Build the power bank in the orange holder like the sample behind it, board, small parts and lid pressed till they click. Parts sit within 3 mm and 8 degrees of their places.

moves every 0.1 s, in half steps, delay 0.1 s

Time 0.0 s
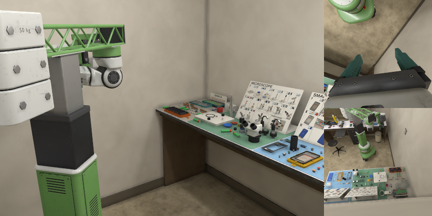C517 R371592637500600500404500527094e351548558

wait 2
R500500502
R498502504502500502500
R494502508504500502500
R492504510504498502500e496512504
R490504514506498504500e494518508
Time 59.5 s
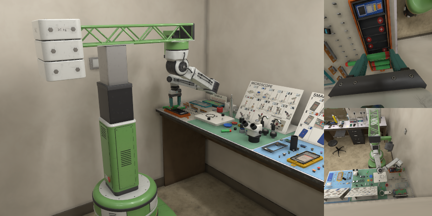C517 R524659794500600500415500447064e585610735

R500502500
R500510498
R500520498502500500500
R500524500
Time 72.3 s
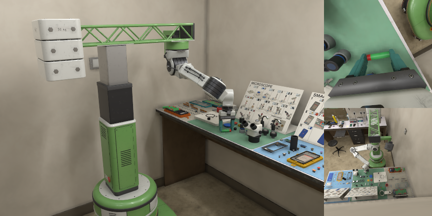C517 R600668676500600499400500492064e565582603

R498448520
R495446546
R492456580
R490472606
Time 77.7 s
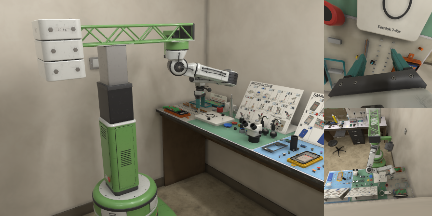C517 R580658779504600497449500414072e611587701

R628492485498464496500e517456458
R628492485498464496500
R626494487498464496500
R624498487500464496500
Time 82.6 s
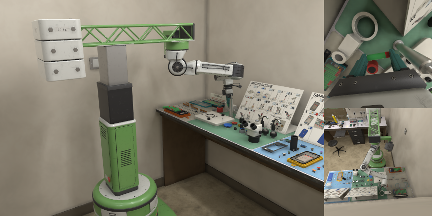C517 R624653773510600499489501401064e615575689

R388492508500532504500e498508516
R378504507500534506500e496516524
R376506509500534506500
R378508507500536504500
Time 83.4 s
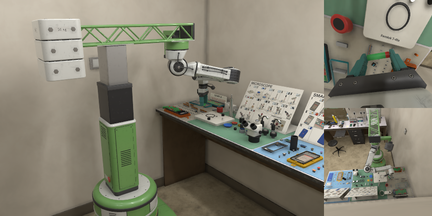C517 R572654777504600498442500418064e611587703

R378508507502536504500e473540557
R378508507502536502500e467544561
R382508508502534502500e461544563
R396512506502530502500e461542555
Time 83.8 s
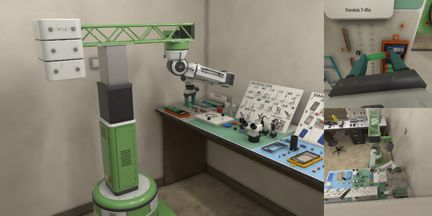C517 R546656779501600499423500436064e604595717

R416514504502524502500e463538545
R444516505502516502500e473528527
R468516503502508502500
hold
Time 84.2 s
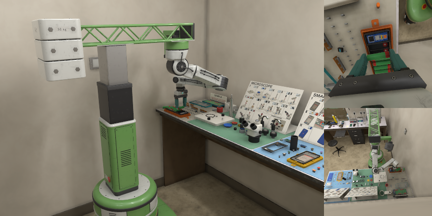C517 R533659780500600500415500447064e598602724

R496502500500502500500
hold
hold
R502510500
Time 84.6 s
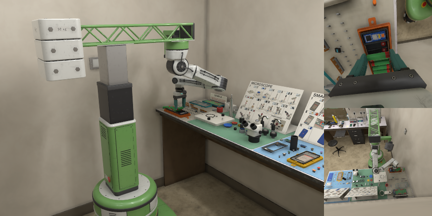C517 R532660780500600500415500447064e597602724

R502522500
R500526500
R500522500
R500514500
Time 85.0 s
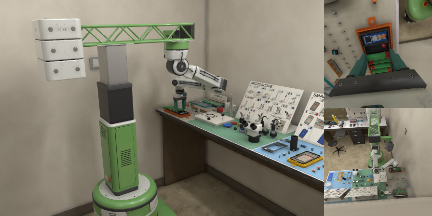C517 R533664780500600500415500447064e597605723

R500510500500500500510
R500506500500500500508
hold
hold
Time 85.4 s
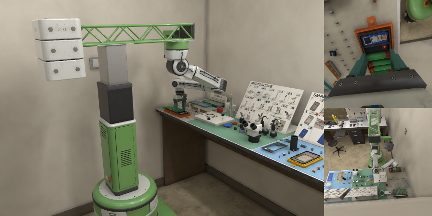C517 R533666780500600500415500447064e596605723

hold
hold
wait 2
R500488500
R498476502502500500500
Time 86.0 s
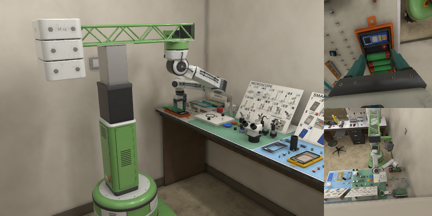C517 R533666780500600500415500447072e596605723

R488474520504504502500
R475478541508508504507
R461482569512514508500e473504541
R448486591518518510500e461510551
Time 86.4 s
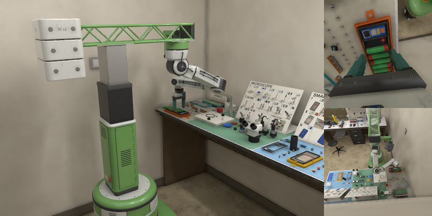C517 R529661787498600504413500451072e593605728

R442492601520520508500e453514555
R440494601520520508500e447516553
R440494603522520508500e445514551
R442496599522520508500e443512549
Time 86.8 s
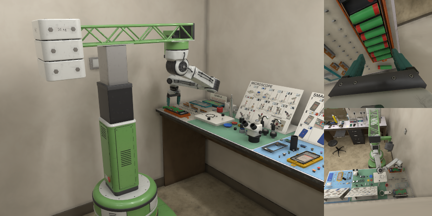C517 R517659808493598518407500464079e582608740

R450502587520518506500e447512541
R459504571516514504500e455508533
R473510547512510502500
R485512528508506502500
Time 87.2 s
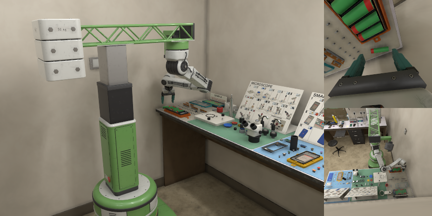C517 R507659825492595531403500476079e573609748

R494508512
hold
hold
hold
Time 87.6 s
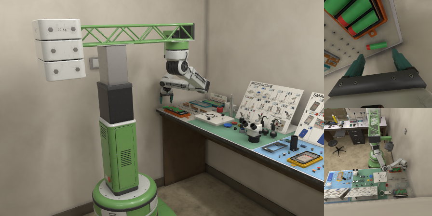C517 R506661828492594533403500477079e572610748

R500516498
R502530498
R502534500
R500528500
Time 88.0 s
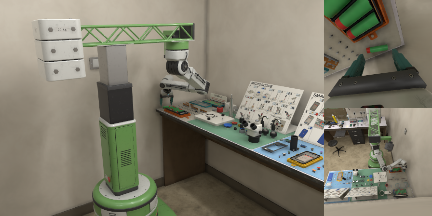C517 R506666828492594534403500477079e571613747

R500522498
R500512500
R500506500500502500500
hold
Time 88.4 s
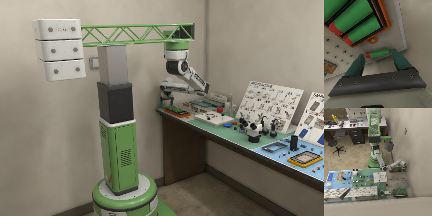C517 R506669828492594533403500478079e570614746

hold
R500498500500500500481
hold
hold
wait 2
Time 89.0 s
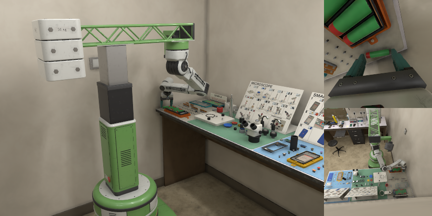C517 R506669827492594533402500478065e570614746

hold
hold
R500500500500500500495
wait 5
R500482500
R500462498500496500500e512478508
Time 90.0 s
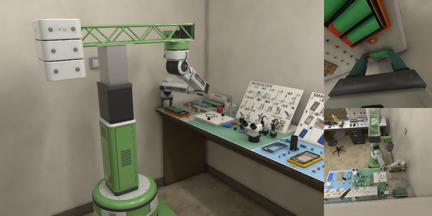C517 R506668827492594533402500478064e570614746

R506446490498482498500e526462509
R512442480496462498500e538456501
R519456466494436498500e550452491
R525474455492414496500e554446487
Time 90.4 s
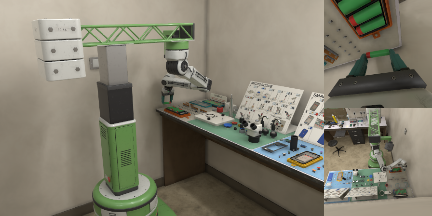C517 R508657823485595528412501452064e578605746

R529490449492402494500e550446487
R529496447492400492500e538448493
R529500447494400492500e528450499
R531500447496398490500
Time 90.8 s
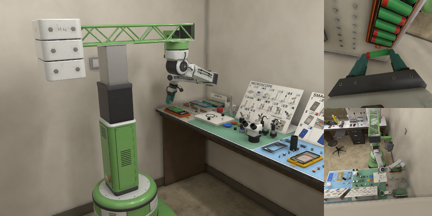C517 R514656812477597509467501406064e587594744

R531500449498398490500
R531498449500398490500
R529500447502398490500e514462500
R529500447504398490500e516458498
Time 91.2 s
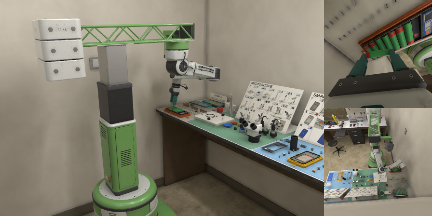C517 R521656801484598493541501409064e590586744

R531500447506400490500
R531498449508400492500
R529498449508398496500e522472480
R529500449508398496500e526466477
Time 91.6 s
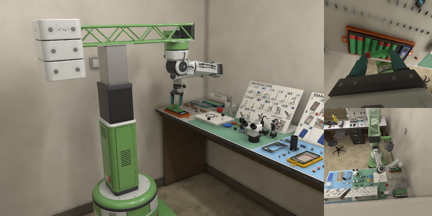C517 R527656790496600491592501461064e595579741

R531500449510400498500e531466469
R529500449510402500500e531472463
R525504455508414502500e529476463
R521508462506430502500
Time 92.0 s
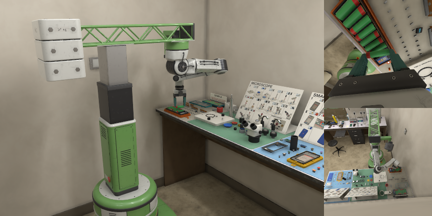C517 R534657779501600498595500530064e601573734

R515512474504452502500
R508512486502472502500
R502510496
R500504498500498500500
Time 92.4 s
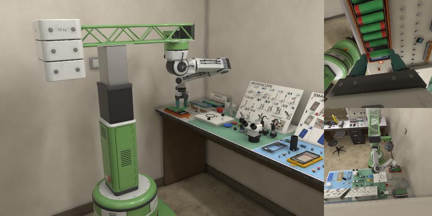C517 R536659775500600500585501553064e603572730

hold
hold
R498510502
R498522502
R500526502
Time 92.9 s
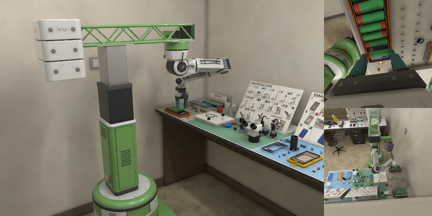C517 R535661775500600500585500553064e603574730

R500522500
R500516500
R500510500500498500510
R500504500500498500508
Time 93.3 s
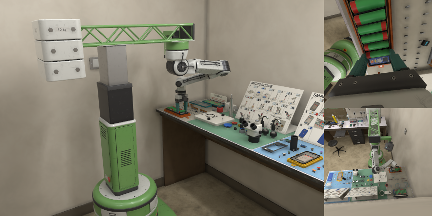C517 R536665776500600500585500553064e602577731

hold
hold
hold
hold
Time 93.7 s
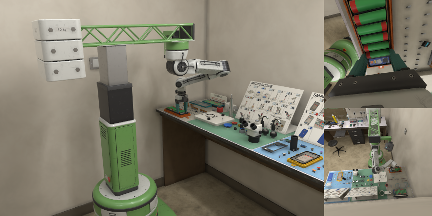C517 R535666776500600500585500553072e602577731

hold
hold
R500488498
R502478496500502500500
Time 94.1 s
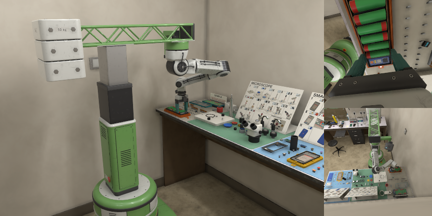C517 R535665775500600500585500553072e602576730

R508472480498506498500
R517472458496508496460
R529474431494514496460
R538480413490518496460
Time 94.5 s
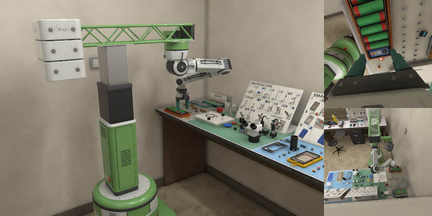C517 R539659767502600497588500548072e606572724

R536488415490516496500
R529498429490514496500
R519506452494510498460
R510510476496506498467
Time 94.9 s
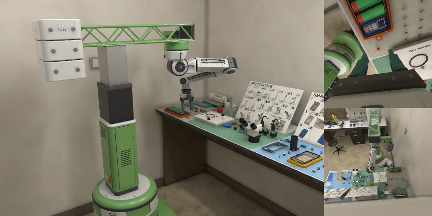C517 R545658752503600491592500538049e611570713

R504508490
hold
hold
hold
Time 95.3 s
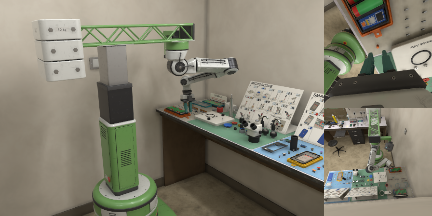C517 R546659750504599490593500537025e611571713

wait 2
R500512502506500502500
R498526506510500504500
R498536506514500506500
R496538506514498506500
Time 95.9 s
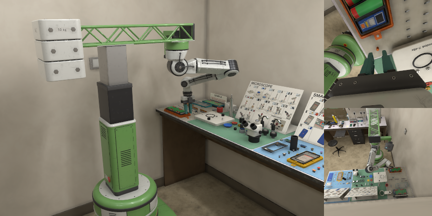C517 R546664751501600496593500537025e612576709

R498534504
R500526502
R500516500
R500510500
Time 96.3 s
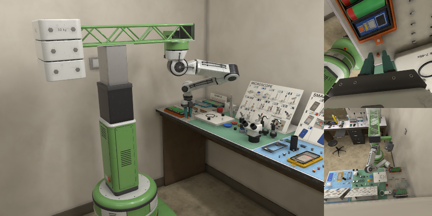C517 R546670752500600500593500538025e612581707

hold
hold
R500500500500502500474
hold
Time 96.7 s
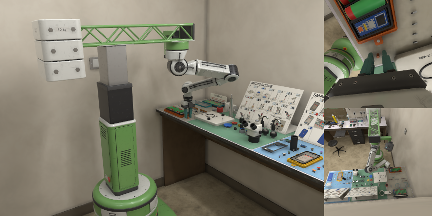C517 R546671752500600500593500538025e611581707

hold
hold
hold
hold
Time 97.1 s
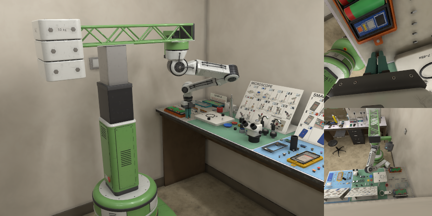C517 R546671752500600500593500537008e611581707

hold
hold
R498484502500498500500
R494470508500496500500
R477458528500490500500
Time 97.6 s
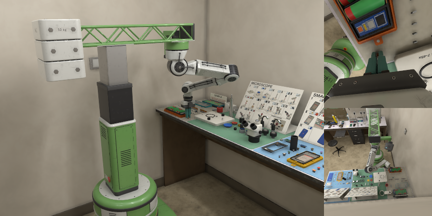C517 R545669752500600500592500538007e612579708

R459454549500484500500
R451458559500480500500
R453470557500482500500
R467488541500486500500
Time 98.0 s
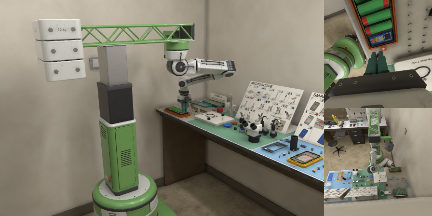C517 R537660763500600500587500549007e607574723

R482504524502492500500
hold
R498502502
hold
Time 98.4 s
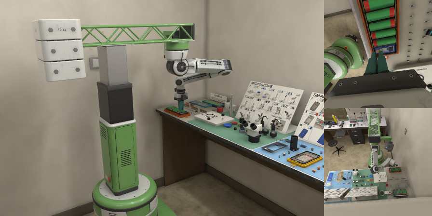C517 R534660767500600500585500553007e605575727

hold
R498508498
R498516498
R500518500
R500516502
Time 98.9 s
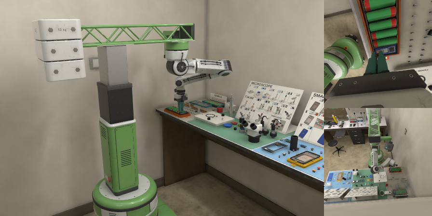C517 R533662767500600500585500553007e604577727

R500512500
R500508500
R500510500
R500512500
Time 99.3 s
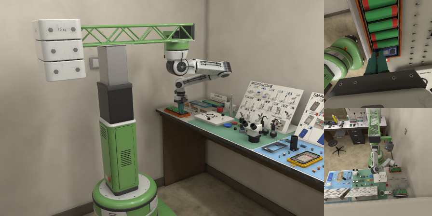C517 R533665767500600500585500553007e604578727

R500516498498500500500
R500520498
R500520498
hold
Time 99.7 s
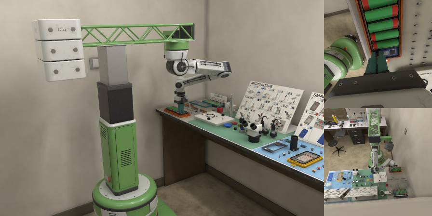C517 R533665767500600500585500553007e604578727

hold
R500514498
R500508498
R500504498
R500500498500500500510
R500498498500500500507
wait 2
